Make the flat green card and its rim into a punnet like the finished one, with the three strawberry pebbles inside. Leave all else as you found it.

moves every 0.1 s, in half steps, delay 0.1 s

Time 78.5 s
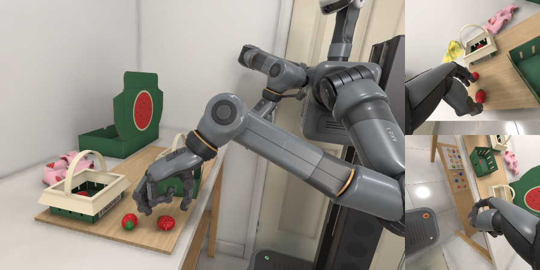C515 R556547429532589534411540478000t535577594i530610620m506540565r487537559e553474507 L487565346500600500599500515055t517489623i527418625m506418625r487460566e594547331

L503524501
L503532501
L501532502t500496500i500503500m500503500
L501526502t500491500i499508500m500508500
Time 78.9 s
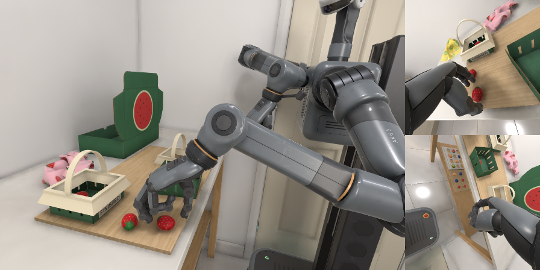C515 R556547429532589534411540478000t535577594i530610620m506540565r487537559e553474507 L488569346501600500599499515055t517489623i527418625m506418625r487460566e596548332

L500518500t500487500i499512500m500512500
L502510499t500489500i499512500m500512500
Lt500490500i499511500m500511500
Lt500504500i500499500m500505500
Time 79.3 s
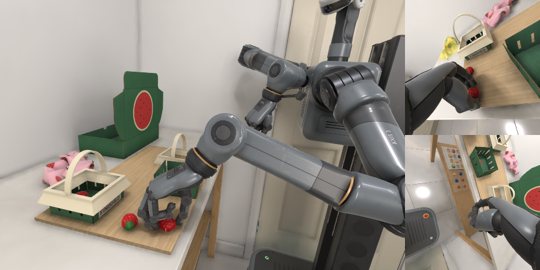C515 R556547429532589534411540478000t535577594i530610620m506540565r487537559e553474507 L488574346500600500599500515030t516477623i526430625m506430625r487460566e597549333

Lt501500499i500501499m500500499
L500496500t501495499i500502499m500501499r500500499
L500474500t501490499i500505499m500502499r500500497
L499446503t500494499i500503499m500502499
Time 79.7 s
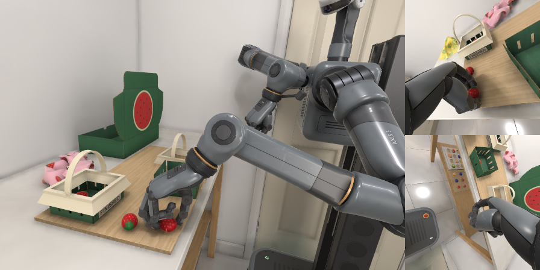C515 R556547429532588534411540478000t535577594i530610620m506540565r487537559e553474507 L488573346501600500599499515029t517477623i525432624m506432624r487460566e597549333

L502422506t500495499i500504500m500504499r500500497
L501414516501500502500t500496499i500503500m500504499r500500497
L502436544507500503500t500503501i500499501m500500501r500500504
L503472541t500503502m500498501
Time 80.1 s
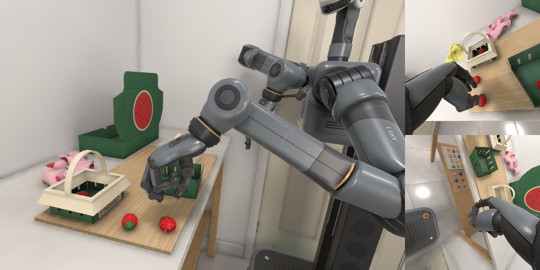C515 R556547429532589534411540478000t535577594i530610620m506540565r487537559e553474507 L488559347500600501599500515018t517470622i525436624m506436623r487460562e593546331

Lt500501501i500500501m500500501r500500503
Lr500500501
Lt500497500i500502500
L500510486497500499500t499500500
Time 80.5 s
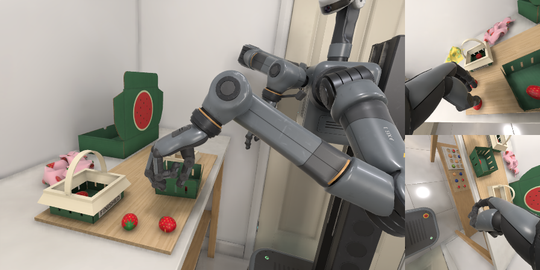C515 R556547429532589534411540478000t535577594i530610620m506540565r487537559e553474507 L488555353499600503599501515020t517472623i525435625m506435624r487460566e591546331

L502524466t500498499i500502499m500501499
L502536463497500499500t500501500i500499500m500498500
L501544473497500499500t500509501i501491501m500491501
L500536486497500499500t500516501i502483501m500484501
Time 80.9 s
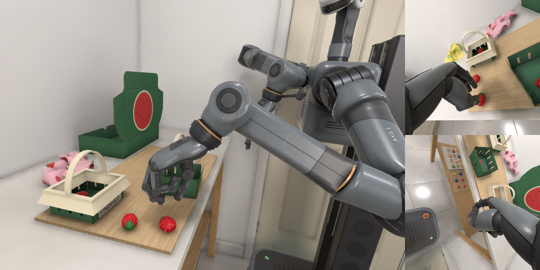C515 R556547429532589534411540478000t535577594i530610620m506540565r487537559e553474507 L489561346500600501599500515019t517471623i525436625m506435624r487460567e594547331

L500520496t500516500i501484500m500485500
hold
L500500500
hold
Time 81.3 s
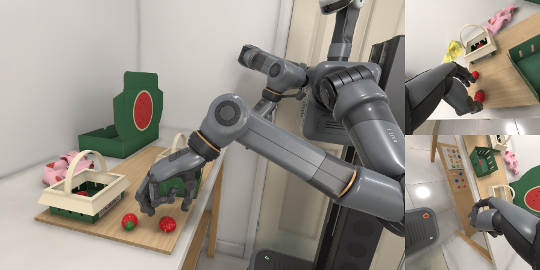C515 R556547429532589534411540478000t535577594i530610620m506540565r487537559e553474507 L488565345500600500599500515052t517487623i527419625m506419625r487460567e595548332

hold
L501512497
L501524497
L502532499
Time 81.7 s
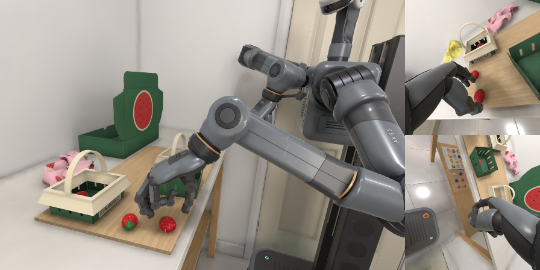C515 R556547429532589534411540478000t535577594i530610620m506540565r487537559e553474507 L488567345500600500599500515053t517488623i527418625m506418625r487460567e596548332

L502532499
L502526499
L500520500
hold
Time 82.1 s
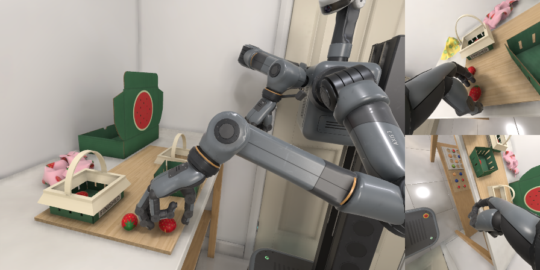C515 R556547429532589534411540478000t535577594i530610620m506540565r487537559e553474507 L489573345500600500599500515053t517488623i527418625m506418625r487460567e598549334

L500504500
hold
Lt500493500i499505500m500506500
Lt500487500i499511500m500511500
Lt500487500i499512500m500512500
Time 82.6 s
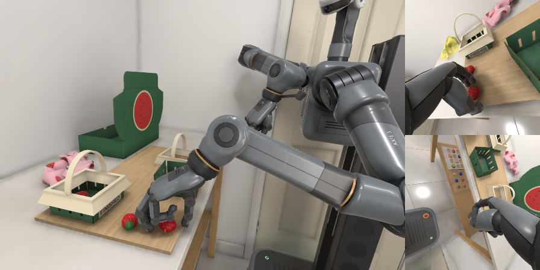C515 R556547429532589534411540478000t535577594i530610620m506540565r487537559e553474507 L489574345500600500599500515051t517487623i527419625m506419625r487460567e598550334

Lt500489500i499513500m500512500
Lt500491500m500511500
Lt500500499i500502499m500500499
Lt501493498i500503498m500500498r500499498
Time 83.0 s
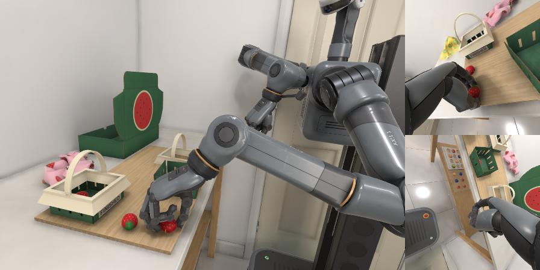C515 R556547429532589534411540478000t535577594i530610620m506540565r487537559e553474507 L489574345500600500599500515029t516477624i526431626m506432625r487460567e598549334

Lt502489497i500504498m500501498r500500497
Lt501492498i500503499m500501499
Lt501491498i500506499m500504499r500500497
Lr500500497
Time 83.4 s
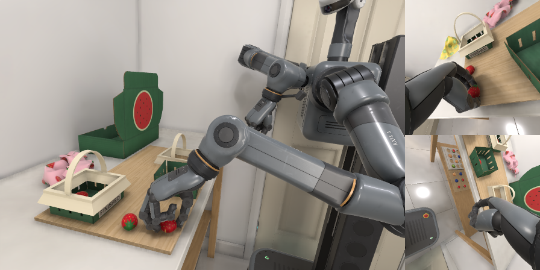C515 R556547429532589534411540478000t535577594i530610620m506540565r487537559e553474507 L489574345500600500599500515029t517476623i526430625m506431624r487460564e598550334

Li499507499r500500497
Lr500500497
L500484500
L501458502r500499497
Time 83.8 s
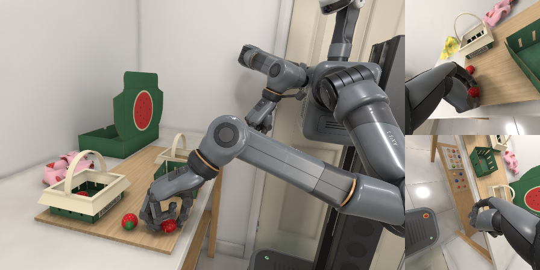C515 R556547429532589534411540478000t535577594i530610620m506540565r487537559e553474507 L489574345500600500599500515028t516476623i526431625m506432624r487460560e598550334

L500430504
L501412509
L502420532504500500500t502490498r500499499
L505450566510500501500
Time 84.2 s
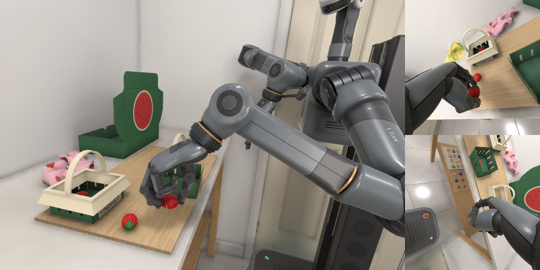C515 R556547429532588534411540478000t535577594i530610620m506540565r487537559e553474507 L489558346499600501599500515028t516476623i526431625m506432624r487459558e594547331

L505478589513500501500t502489498i499507498m500505499r500499499e478504502
L505492597513500501500t502488498r500499499
L505498599514500503500
L505500599516500502500
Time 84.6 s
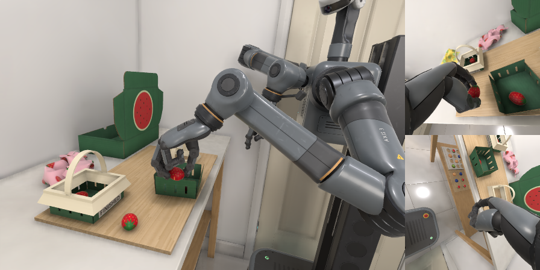C515 R556547429532588534411540478000t535577594i530610620m506540565r487537559e553474507 L490553366498600510599500515028t517476623i526431625m506433624r486457556e589547332

L504502598516502502500t501487497
L503502596514502503500
L504508583511500502500
L504514562510500501500
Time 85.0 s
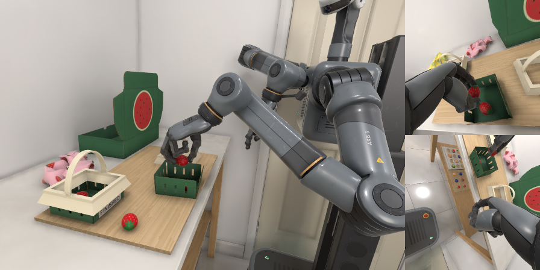C515 R556547429532589534411540478000t535577594i530610620m506540565r487537559e553474507 L490554387497598520599500515028t516476623i526431625m506432624r486457556e583551335

L502516537
L499510517
L500504507503500501500
L501500502
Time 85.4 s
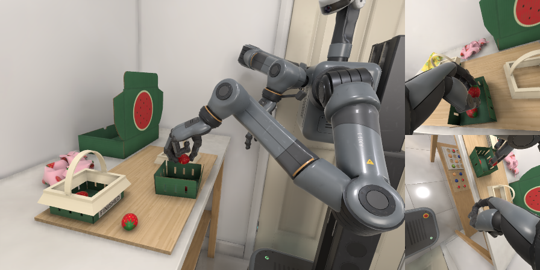C515 R556547429532589534411540478000t535577594i530610620m506540565r487537559e553474507 L491557394497597523599500515028t516476623i526431625m506432624r486457556e580553337

hold
hold
hold
L503522501
L504546502
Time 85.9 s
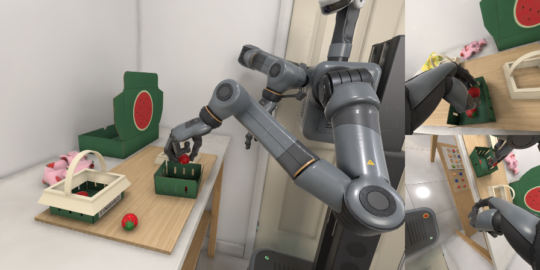C515 R556547429532589534411540478000t535577594i530610620m506540565r487537559e553474507 L491557394496597524599500515028t516476623i526431625m506432624r486457556e581553338

L502556503500502500500
L501556502
L500546500
L500534500t502491498i500505499m500503499e513498499
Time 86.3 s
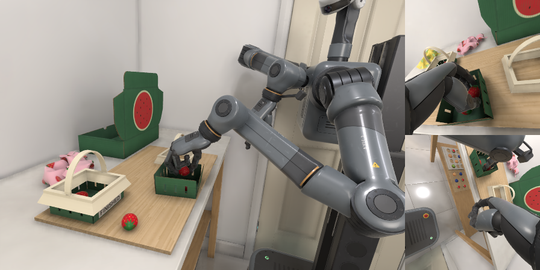C515 R556547429532589534411540478000t535577594i530610620m506540565r487537559e553474507 L491568395497597524599500514028t516476623i526431625m506432624r486457556e587554338

L500518500t501497500i500502500m500501500
L500506500t500501500i500499500m500499500
Lt500501500i500499500m500499500
Lt500501500i500498500m500498500
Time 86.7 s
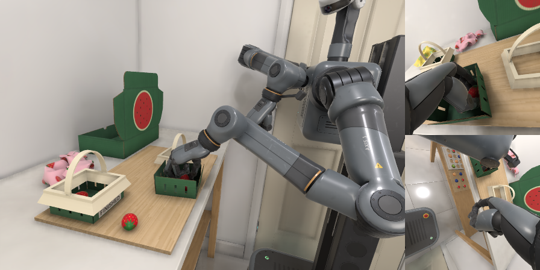C515 R556547429532589534411540478000t535577594i530610620m506540565r487537559e553474507 L491573395497597524599500514030t517477624i526430625m506432625r486457556e589554338

Lt500502500i500498500m500497500
Li500498500m500497500r500500501
Li500498500m500497500r500501505
L500494500
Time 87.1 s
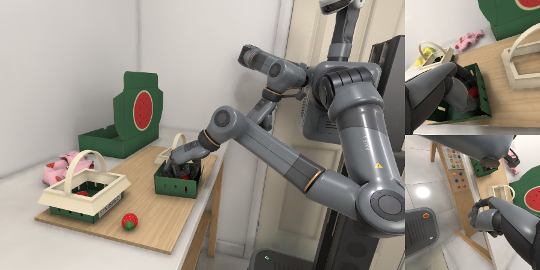C515 R556547429532589534411540478000t535577594i530610620m506540565r487537559e553474507 L491573395497597524599500514034t516479624i526428625m506429625r486457556e589554338

L500468500r500501505
L501440497497500499500r500501505
L495418489494504502500r500501505
L489416476489508502500t500503500i500497500m500497500r500501504
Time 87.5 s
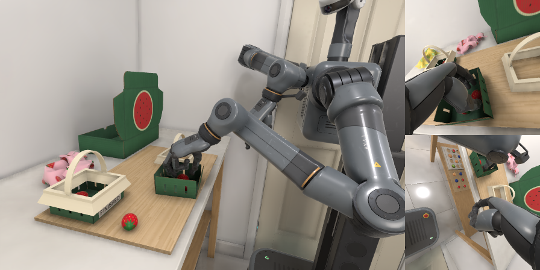C515 R556547429532589534411540478000t535577594i530610620m506540565r487537559e553474507 L491566394497597523599500514036t516480624i526427625m506427625r487459563e586554338

L480446454482514505500t500507500i501493500m500493500
L472476435474520507500
L468494425470522510500
L468498425470522510500i500499500
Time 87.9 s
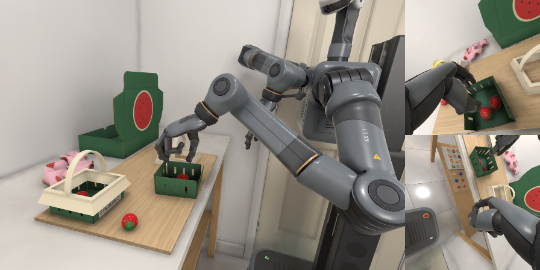C515 R556547429532589534411540478000t535577594i530610620m506540565r487537559e553474507 L488554387495599513600504506045t516484624i526422625m506422625r487460567e580548333

L469500427470522510500
L469502427470520510500
L468502425470520510500
L468506425470522510500
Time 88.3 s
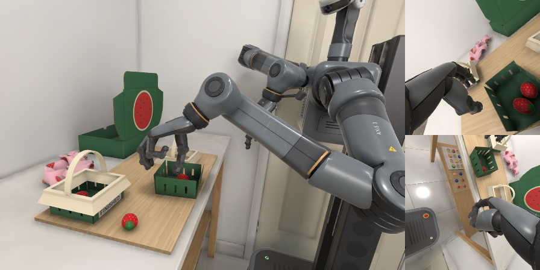C515 R556547429532589534411540478000t535577594i530610620m506540565r487537559e553474507 L481554370489599493599510487050t516486624i527420625m506420625r487460567e583542329

L469516427472522511500e518476484
L472528435473518510500
L482538454483512506500
L492542477491508504500
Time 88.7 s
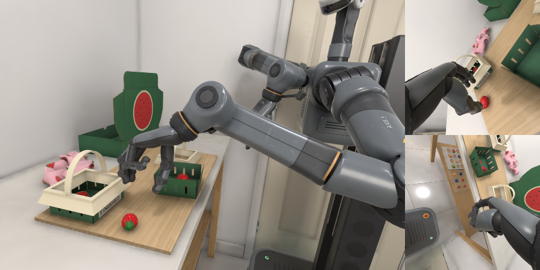C515 R556547429532589534411540478000t535577594i530610620m506540565r487537559e553474508 L473557351478594472594513467050t516486624i527420625m506420625r487460567e586538325

L496530491
L499514498498500501500
hold
L500500500
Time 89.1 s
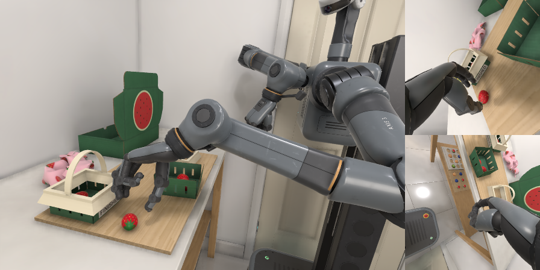C515 R556547429532589534411540478000t535577594i530610620m506540565r487537559e553474508 L471563348475592469592513463050t516486624i527420625m506420625r487460567e588539326

hold
hold
L498512497
L497524492
L495530489
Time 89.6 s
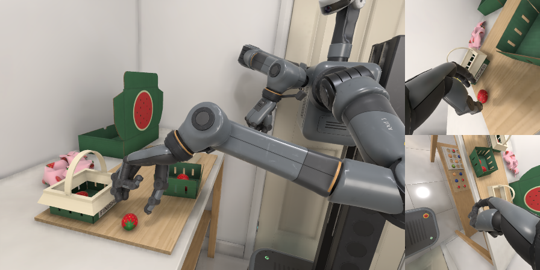C515 R556547429532589534411540478000t535577594i530610620m506540565r487537559e553474508 L471565347475592469592513464050t516486624i527420625m506420625r487460567e588539326

L493532490
L493526493
L494520494502500499500
hold
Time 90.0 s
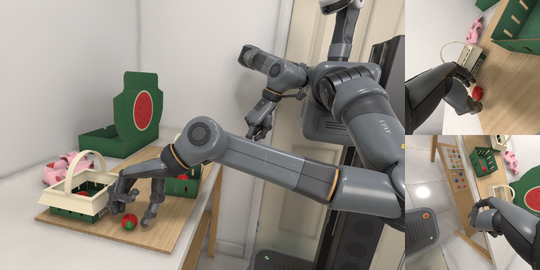C515 R556547429532589534411540478000t535577594i530610620m506540565r487537559e553474507 L470571345475592469592512464050t516486624i527420625m506420625r487460567e588541327

hold
hold
Lt500494500i499506500m500506500
Lt500488500i499511500m500511500
Lt500488500i499512500m500512500
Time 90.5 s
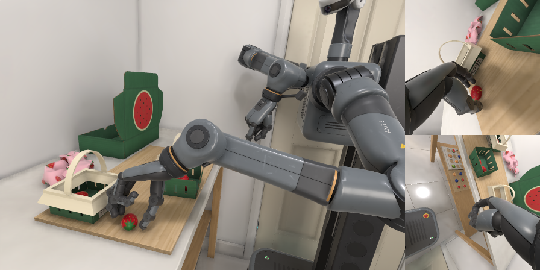C515 R556547429532589534411540478000t535577594i530610620m506540565r487537559e553474507 L469572345476592470592512464044t516484624i526423625m506423625r487460567e588541327

Lt500489500i499513500m500512500
Lt501491500i499506500m500506500
Lt501502500i500500499m500506500
Lt501496498i500506498m500501499
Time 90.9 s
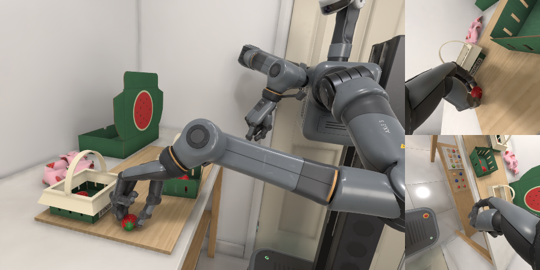C515 R556547429532589534411540478000t535577594i530610620m506540565r487537559e553474507 L469572345476592470592512464025t516475624i525431626m506436625r487460567e588541327

Lt501491497i499509498m500502498r500500498
Lt502485497i499510498m500503498r500500497
Lt502486497i499510498
Lm500503499r500500497
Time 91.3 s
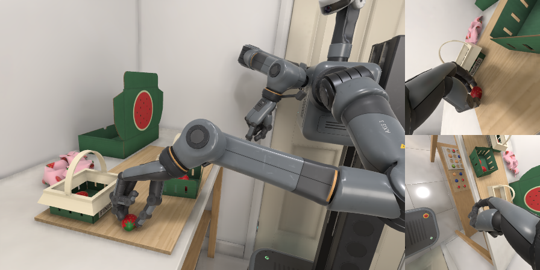C515 R556547429532589534411540478000t535577594i530610620m506540565r487537559e553474507 L469572345476592470592512464023t516475623i525432625m506438624r487460564e588541327

Lm500504499r500500497
Lr500500497
hold
Lt502491498i499508498m500502499r500500497
L504488502
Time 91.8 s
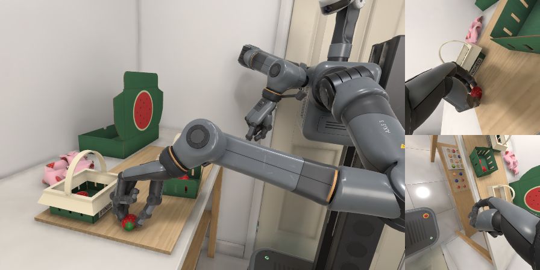C515 R556547429532589534411540478000t535577594i530610620m506540565r487537559e553474507 L469572345476592470592512464023t516475623i525432625m506438624r487460561e588541327

L509464511r500499497
L516438521
L521422529500502500500
L527430545499510498500r500499499
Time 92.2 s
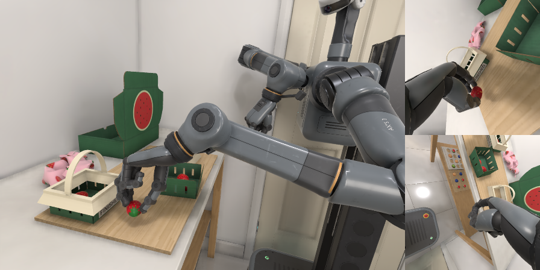C515 R556547429532588534411540478000t535577594i530610620m506540565r487537559e553474507 L472563348476592470592512464023t516475623i525432625m506438624r487459557e588539326

L532454568499520498500
L536478581500526500500t501489498i499509498m500503499r500499499
L538492588502528499500t501487497m500503498
L539500589502530499500i499510498m500504498
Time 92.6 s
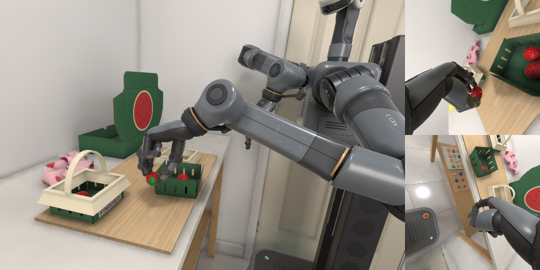C515 R556547429532588534411540478000t535577594i530610620m506540565r487537559e553474507 L479554363471592474586512450023t516475624i525432625m506438624r486458556e589536324

L537502586502530499500
L531506573502526499500t502488498i499509498m500503499
L525510557502520499500t503487497m500504498
L515510538500512500500t502489498m500503499
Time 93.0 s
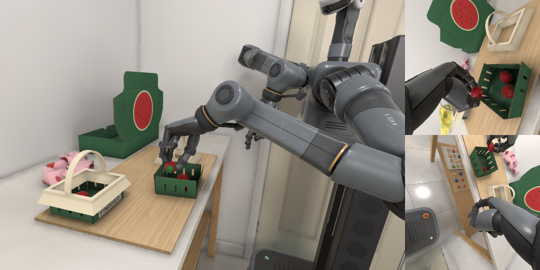C515 R556547429532589534411540478000t535577594i530610620m506540565r487537559e553474507 L486555380467592480574512434023t515475624i525433626m506438624r486457556e589535324

L506508517500506500500t502491498i499508498m500502499
L502502506
L501500502
Lt501494499i500504499m500502500
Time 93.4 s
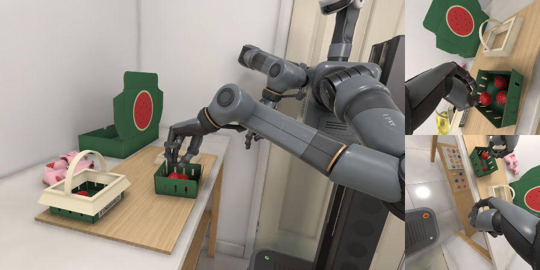C515 R556547429532589534411540478000t535577594i530610620m506540565r487537559e553474507 L487556384467592482571512431012t517468622i525439624m506439623r486457556e589536324

Lt500496499i500503499m500502500
Lt499502502i500498501m500499502r500502511
Lt499503501i500498501m500498501r500502510
Lt499505502i500497501m500498501r500501508
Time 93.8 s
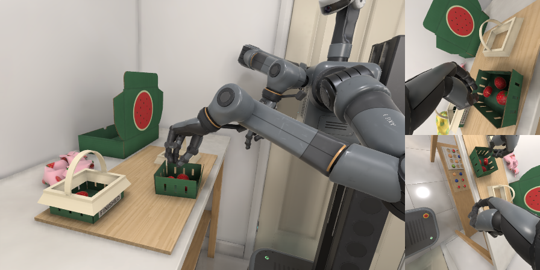C515 R556547429532589534411540478000t535577594i530610620m506540565r487537559e553474507 L487556384467593482571512431009t517466623i525440624m506440624r487459562e589536324

Lt500501501
Lr500500501
hold
hold
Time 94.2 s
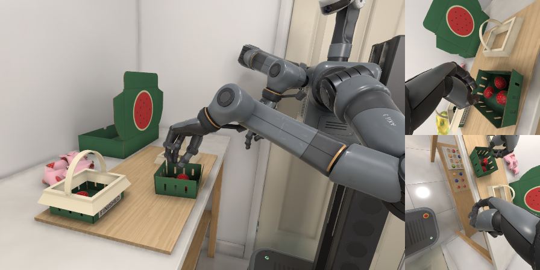C515 R556547429532589534411540478000t535577594i530610620m506540565r487537559e553474507 L487556384467593482571512431013t517468624i525439624m506439624r487460566e589536324

hold
hold
hold
hold
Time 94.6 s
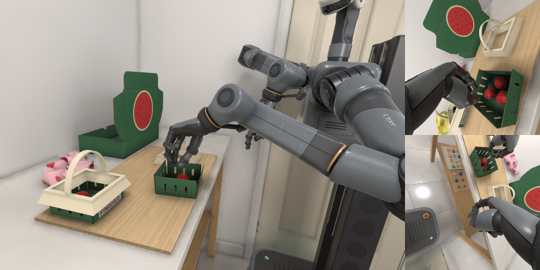C515 R556547429532589534411540478000t535577594i530610620m506540565r487537559e553474508 L487556384467593482571512431013t517468624i525439624m506439624r487460567e589536324

hold
hold
hold
hold
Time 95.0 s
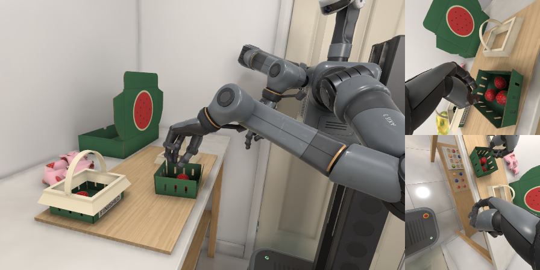C515 R556547429532589534411540478000t535577594i530610620m506540565r487537559e553474508 L487556384467593482571512431013t517468624i525439624m506439624r487460567e589536324

hold
hold
hold
hold
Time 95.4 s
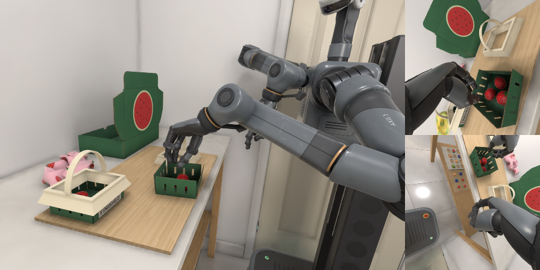C515 R556547429532589534411540478000t535577594i530610620m506540565r487537559e553474507 L487556384467593482571512431013t517468624i525439624m506439624r487460567e589536324

hold
hold
hold
L501474502
